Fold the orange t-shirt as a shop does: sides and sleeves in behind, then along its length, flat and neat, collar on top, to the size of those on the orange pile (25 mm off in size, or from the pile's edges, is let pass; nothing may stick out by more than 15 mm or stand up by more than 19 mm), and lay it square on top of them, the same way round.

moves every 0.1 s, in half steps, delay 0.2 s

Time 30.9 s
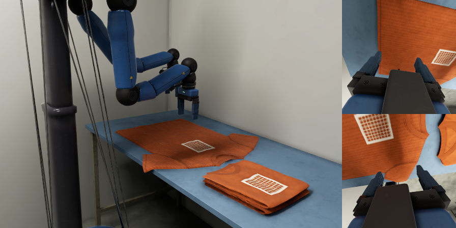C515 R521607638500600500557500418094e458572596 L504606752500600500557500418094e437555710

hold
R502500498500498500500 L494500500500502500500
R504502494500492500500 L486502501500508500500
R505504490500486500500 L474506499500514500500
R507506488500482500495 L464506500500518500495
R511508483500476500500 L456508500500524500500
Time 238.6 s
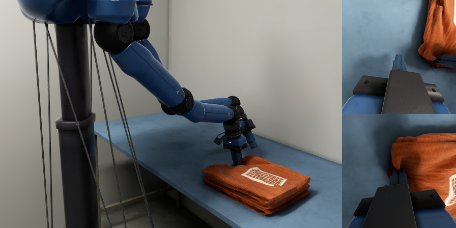C515 R577653602520598496565483426005e510569553 L601642632541579453425500434000e503590629

R502506494
hold
R504506496
hold
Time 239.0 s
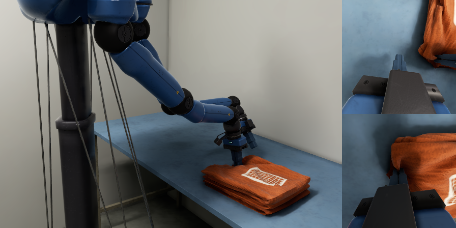C515 R577653602520598496565483426005e510569553 L601642632541579453425500434000e503590629

hold
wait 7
R502502496
R502500496
R500496496500500500500
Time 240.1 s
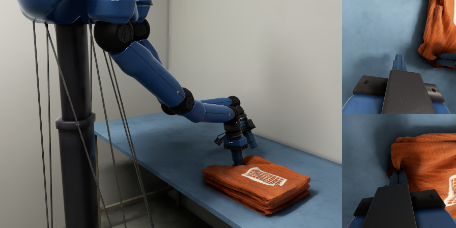C515 R577652602520598496565483426005e510569553 L601642632541579453425500434000e503590629

R500492498502500500500
R500488498504500500500
R500484498504498502500
R500482498
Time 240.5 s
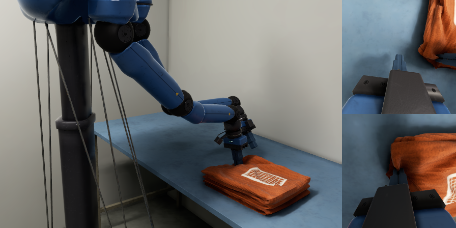C515 R577651601520598497565485425005e508571551 L601642632541579453425500434000e503590629

R498482500504500500500
R496482502
R498482500504500500500
R498484502
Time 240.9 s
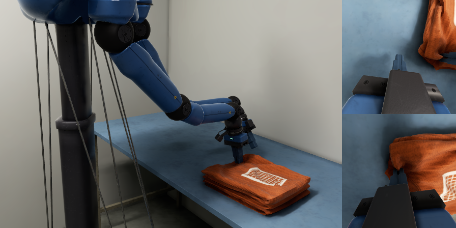C515 R577647601519598500565487425004e507574549 L601642632541579453425500434000e503590629

R498488500504500500500
R498490500
R500494500
R500496500
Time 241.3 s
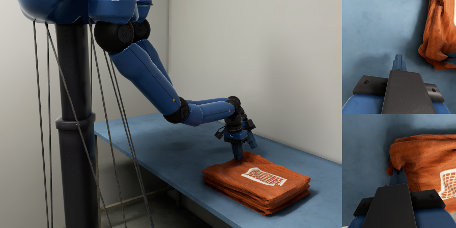C515 R576644601520598503565489425004e505576547 L601642632541579453425500434000e503590629

hold
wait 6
R498498500
hold
hold
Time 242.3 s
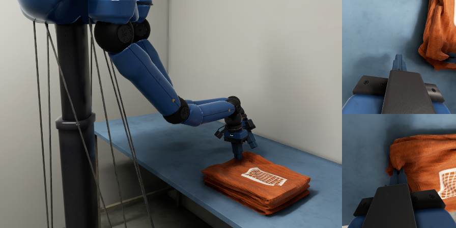C515 R576643601520598503565489425004e505576547 L601642632541579453425500434000e503590629

hold
R500496498504500500500 L496498500
R500490496506500500500 L490498499
R500486494506500500500 L484498497498500498500
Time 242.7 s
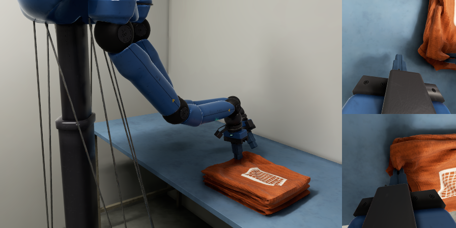C515 R576643601520598504565490425004e505577546 L601642632541579453425500434000e503591629

R500480494508498502500 L480498497
R499476490510498501500 L476496495
R499474488512500501500 L470498494498500498500
R499474488512500501500 L470498492
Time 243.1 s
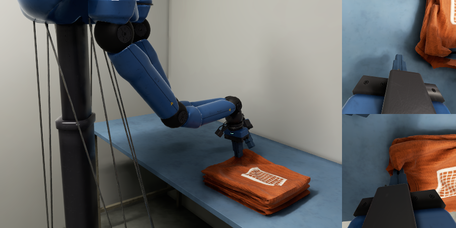C515 R576639600519598510566495425004e503580543 L596641631541578453425500434000e498593628

R499476486510500501500 L470498492498500498510
R501478486510500501500 L470496492
R499480486512500501500 L469496490498500498516
R499478486512500501500 L469498490
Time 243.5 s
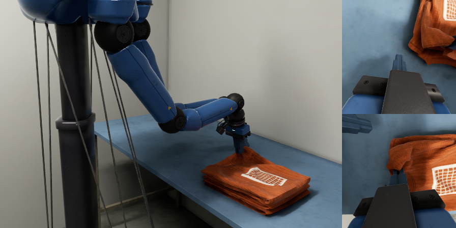C515 R576633597518597518566502425004e502583538 L589641629543577452425500434000e491595625

R499480484510500501500 L471498489498500500523
R501482482510502499500 L471496487498500498500
R499482484510502499500 L471498487498500498505
R497484486510500501500 L473498489
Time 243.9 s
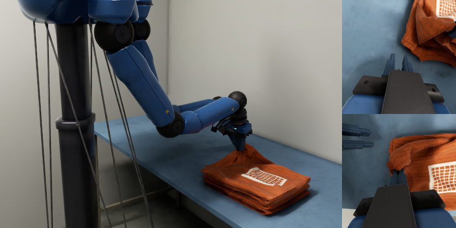C515 R576629593518595527566509425004e500586534 L583640627544575451425500434023e484597623

R499488488508500502500 L480498491498500500500
R499492490 L484500493
R502494492502500500495 L490498495
R502496498502500500500
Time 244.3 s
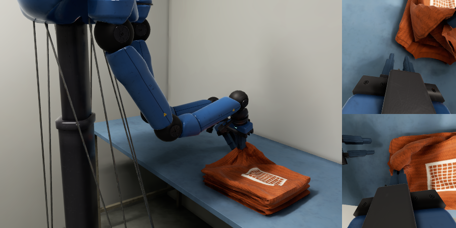C515 R576626590517593532565513426004e499587531 L578640625544575450425500434028e480598621

L498500498500502498503
hold
R498500500
hold
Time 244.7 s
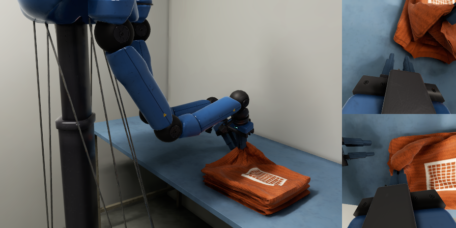C515 R576626590517593533565514426002e499587530 L577640624544574450424500434028e479599620

hold
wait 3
R500496496502500500500 L500500500500498502500
R499494490 L500500498
R499494486504500500500 L500498494502500502500
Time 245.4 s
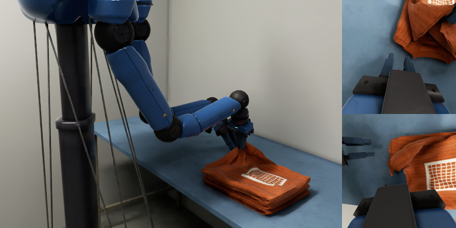C515 R576626590517593533566514426002e499587530 L577640624544574450425500434031e479599620

R499492482506502502500 L501498490504500502504
R499490478506502502500 L503500488504500504500
R499488476506500502500 L503500486504500504507
R499488474506500502500 L505500482504500504500
